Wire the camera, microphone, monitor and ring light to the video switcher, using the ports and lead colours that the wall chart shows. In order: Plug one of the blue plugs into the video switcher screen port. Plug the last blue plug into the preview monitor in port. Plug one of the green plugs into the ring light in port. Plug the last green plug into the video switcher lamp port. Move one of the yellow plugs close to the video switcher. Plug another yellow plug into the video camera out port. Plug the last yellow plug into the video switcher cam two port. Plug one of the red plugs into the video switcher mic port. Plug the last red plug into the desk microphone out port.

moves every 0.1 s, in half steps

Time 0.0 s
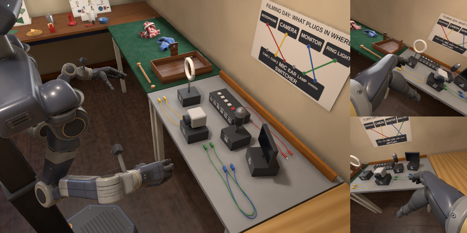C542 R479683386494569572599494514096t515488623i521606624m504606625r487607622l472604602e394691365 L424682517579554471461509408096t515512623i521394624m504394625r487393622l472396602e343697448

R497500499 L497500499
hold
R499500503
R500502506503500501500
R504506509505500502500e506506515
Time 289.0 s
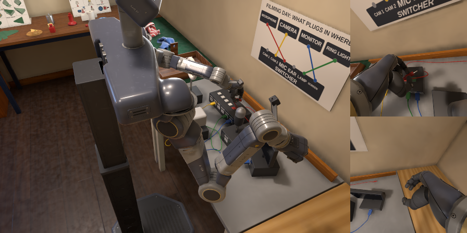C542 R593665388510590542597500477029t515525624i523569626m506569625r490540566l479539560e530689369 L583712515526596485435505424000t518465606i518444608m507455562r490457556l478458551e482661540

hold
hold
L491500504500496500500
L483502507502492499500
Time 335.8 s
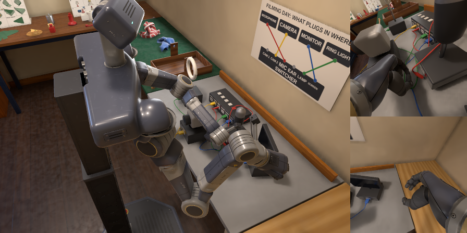C542 R579676380510590542597500477029t515525624i523569626m506569625r490540566l479539560e516700361 L554744470531594513538500408000t518460605i520450606m507455562r490457556l478458551e504674494

L496488502500502500500t501489494i502510494
hold
Li502510494
hold
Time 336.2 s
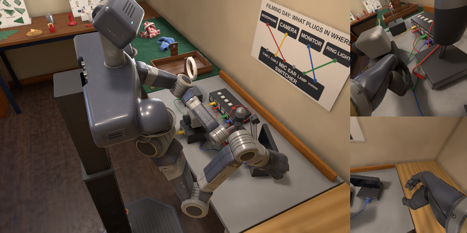C542 R579676380510590542597500477029t515525624i523569626m506569625r490540566l479539560e516700361 L554744470530594513538501407000t518460606i520450607m507455562r490457556l478458551e504674495

L497500499e485522495
Lt501488493e471544492
Le467548488
Le465544484
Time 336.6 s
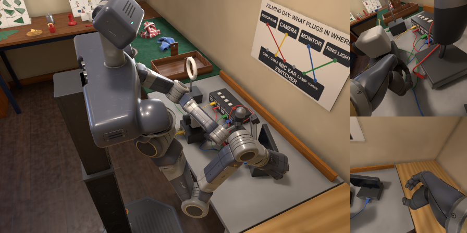C542 R579676380510590542597500477029t515525624i523569626m506569625r490540566l479539560e516700361 L554744470530595513538500407000t518460606i520450607m507455562r490457556l478458551e499681493

Le466542479
Le468540479
L498498501e469536476
Le469534472
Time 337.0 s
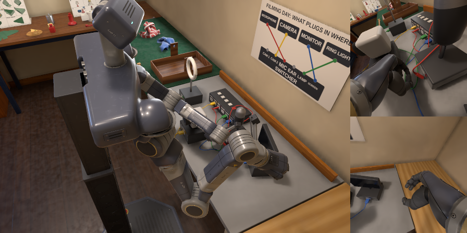C542 R579676380510590542597500477029t515525624i523569626m506569625r490540566l479539560e516700361 L554744470530595513538501407000t518460606i520450607m507455562r490457556l478458551e492690489

Le470530469
Le472526468
Le474524467
Le476522467
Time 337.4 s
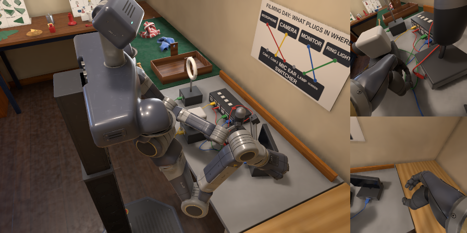C542 R579676380510590542597500477029t515525624i523569626m506569625r490540566l479539560e516700361 L554744470530595513538501407000t518460606i520450607m507455562r490457556l478458551e486696482

Le477518466
Le477516466
Le479514465
hold
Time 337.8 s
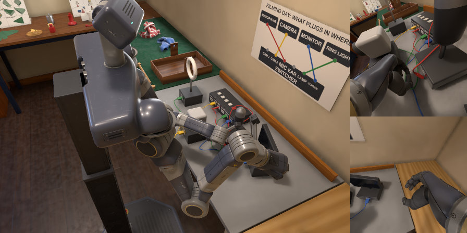C542 R579676380510590542597500477029t515525624i523569626m506569625r490540566l479539560e516700361 L554744470530595513538501407000t518460606i520450607m507455562r490457556l478458551e480700474

hold
hold
L495496493501500497500
L493494483500502496500
L490490470501504493500
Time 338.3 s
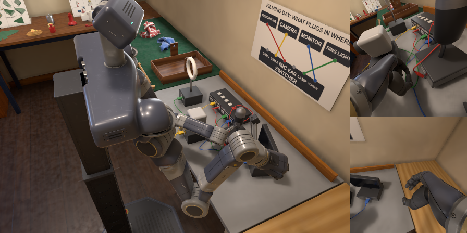C542 R579676380510590542597500477029t515525624i523569626m506569625r490540566l479539560e516700361 L553743468532594513537500407000t518460606i520450607m507455562r490457556l478458551e480700473

L489488463503506492500
L490488470501504493500
L491492478500502496500
L495496489501502497500
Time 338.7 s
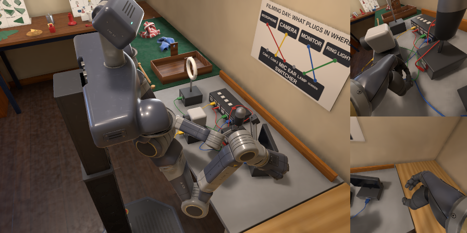C542 R579676380510590542597500477029t515525624i523569626m506569625r490540566l479539560e516700361 L552741461537592513535500406000t518460606i520450607m507455562r490457556l478458551e479701471

hold
hold
hold
Lt501489495i501509497
Lt501498506i498497509m500501502
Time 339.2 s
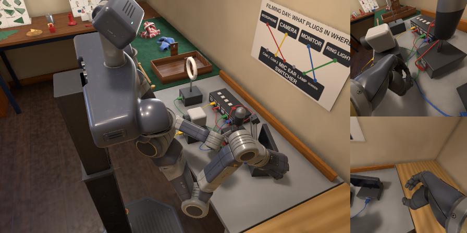C542 R579676380510590542597500477029t515525624i523569626m506569625r490540566l479539560e516700361 L552741461537592514534500406000t518460606i520450607m507455562r490457556l478458551e479701471

Lt501519517i496472519m499501505r500501502l500500501
Lt493541517i495453516m499501508r500502506l501502503
Lt498548510i498453506r500502508l500501504
Li500474498m500500506l501502506
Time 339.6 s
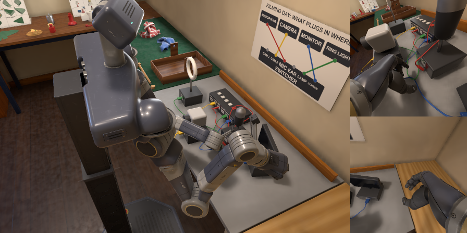C542 R579676380510590542597500477029t515525624i523569626m506569625r490540566l479539560e516700361 L552741461537592514534500406050t514496626i515405627m506456570r490459562l478460554e479701471

Lt501516497i500489497m500501504r500501505l500500504
Lr500500502
Lr500500501l500500502
hold
Lt500491501i500505501
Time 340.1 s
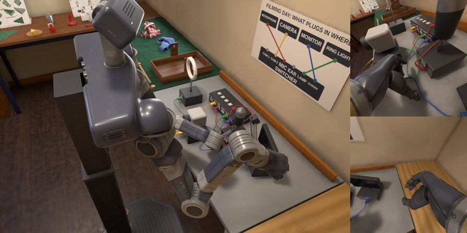C542 R579676380510590542597500477029t515525624i523569626m506569625r490540566l479539560e516700361 L552741461537592514534500406071t515512623i515395624m506457574r490460566l478461559e479701471

Lt500484501i500511501
Lt500485501i500512501
Lt500488500i500513500
Lt500487500i500513500
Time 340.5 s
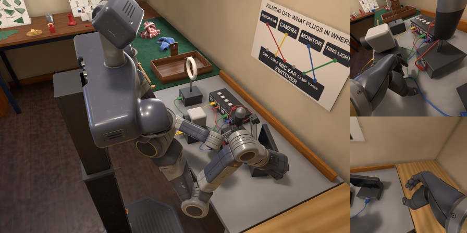C542 R579676380510590542597500477029t515525624i523569626m506569625r490540566l479539560e516700361 L552741461537592514534500406047t515495624i515409625m506457574r490460566l478461559e479701471

Lt500486500i500513500
Lt500488500i500513500
Lt500490500i500512500
Lt500492500i500512500
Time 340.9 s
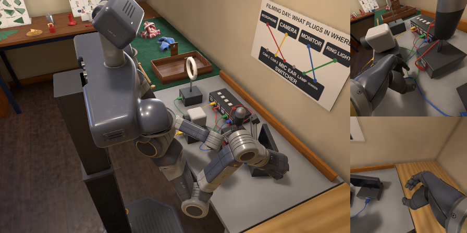C542 R579676380510590542597500477029t515525624i523569626m506569625r490540566l479539560e516700361 L552741461537592514534500406024t515480624i515425625m506457574r490460566l478461559e479701471

Lt500492500i500510500
Lt500497500i500505500
Lt500497500i500504500
Lt500496499i500504499
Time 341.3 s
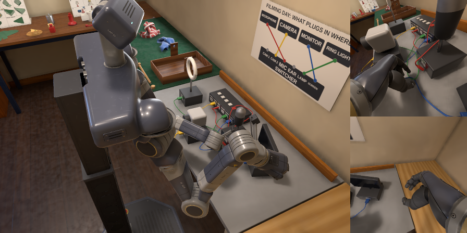C542 R579676380510590542597500477029t515525624i523569626m506569625r490540566l479539560e516700361 L552741461537592514534500406013t515474625i515434625m506457574r490460566l478461559e479701471

Lt501486496i502515496m500499498r500500498l501500499
Lt500495499i500504499m500499500r499500500l501500500
Lt501490497i502510497m500500498r500500498l500500498
L497500503t499506502i498492502m500500502r500500501l500500501
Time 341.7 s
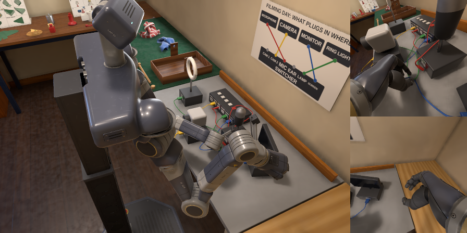C542 R579676380510590542597500477029t515525624i523569626m506569625r490540566l479539560e516700361 L552741461537592514534500406000t516465622i516443623m506456573r490460565l479461558e479701471

L498504512494500496500i499492502
L498508522489502494500
L497512534483502490500t500503501
L498514538479502487500
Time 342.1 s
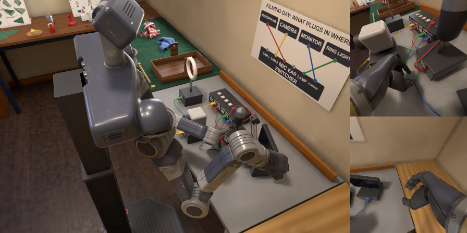C542 R579676380510590542597500477029t515525624i523569626m506569625r490540566l479539560e516700361 L552743465541591506533491406009t515470624i516436625m506456575r490460566l479461559e473703474

L501516534483502490500
L504514526488502492500
L503512514493502494500
L502510506
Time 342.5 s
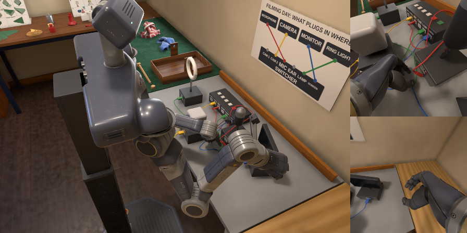C542 R579676380510590542597500477029t515525624i523569626m506569625r490540566l479539560e516700361 L553746470547588496530480407010t515471625i516436625m506456575r490460566l479461560e467705477

hold
hold
L499498503
L504500505
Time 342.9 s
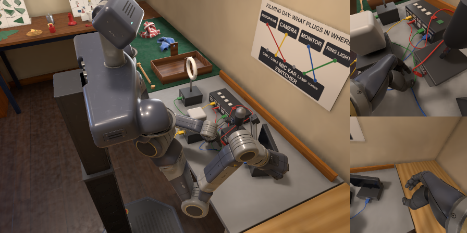C542 R579676380510590542597500477029t515525624i523569626m506569625r490540566l479539560e516700361 L554747470547588496530480407010t515471625i516436625m506456575r490460566l479461560e467705477

L509500507
L514500507
L516502507
L516502507
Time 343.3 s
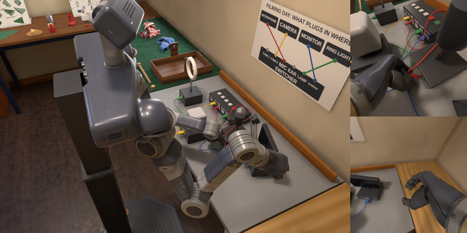C542 R579676380510590542597500477029t515525624i523569626m506569625r490540566l479539560e516700361 L558747472547588496530480407010t515471625i516436625m506456575r490460566l479461560e470704477

L511500506
L504500505
hold
L498498501
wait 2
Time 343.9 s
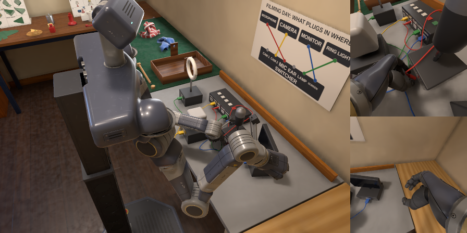C542 R579676380510590542597500477029t515525624i523569626m506569625r490540566l479539560e516700361 L559747472547588496530480407010t515471625i516436625m506456575r490460566l479461560e471704477

hold
Lt500494500i500504500
hold
Lt500494500i500504500
Lt500495500i500504500
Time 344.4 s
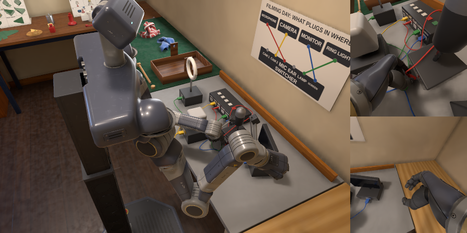C542 R579676380510590542597500477029t515525624i523569626m506569625r490540566l479539560e516700361 L559747472547588496530480407002t515465625i516439625m506456575r490460566l479461560e471704477

Lt500499500i500504500
Lt501495498i501504498m500500499
Lt501490496i502509496m500500497r500500497l500500498
Lt501485494i502512495
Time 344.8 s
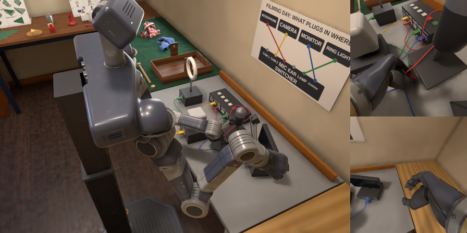C542 R579676380510590542597500477029t515525624i523569626m506569625r490540566l479539560e516700361 L559747472547588496530480407000t515464624i516441625m506456573r490460564l479461558e471704477

Lt501486495m500500497r500500497l501500497
Lm500500497r500500497
Li502512496m500500497l501499498
Lm500500497r500500497l500500498
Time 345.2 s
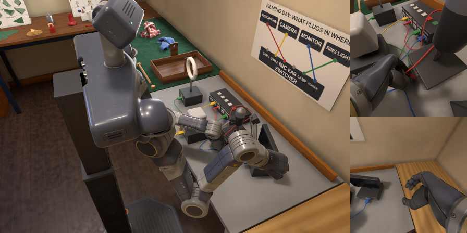C542 R579676380510590542597500477029t515525624i523569626m506569625r490540566l479539560e516700361 L559747472547588496530480407000t515463624i516441625m506456569r490460561l479460555e471704477

hold
Lm500500497r500499497l500500498
hold
Lm500500497r500499498l500499498
hold
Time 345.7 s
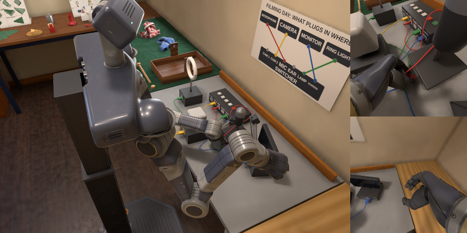C542 R579676380510590542597500477029t515525624i523569626m506569625r490540566l479539560e516700361 L559747472547588496530480407000t515463624i516441625m506456566r490459558l479460553e471704477

L498500501500500504500m500500497r500499498l500499498
L499500498498498512500
L498500496499498518500
L498502494500498522500m500499499r499499499l500499499
